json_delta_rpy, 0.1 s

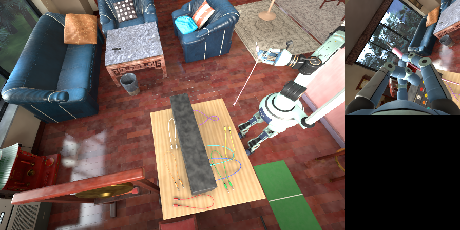R 309 -137 637, 68 -73 6, 3 -5 -100, 13, tips 0 28 99, 6 4 146, -7 4 146. Base. Camera 969 444 1254, -8 -51 -86, -95 31 -9

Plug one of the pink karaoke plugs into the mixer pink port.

{"arm": {"grip": 0.13}, "base": {"forward": 2.8, "left": 6.0, "turn_left": -0.5}}
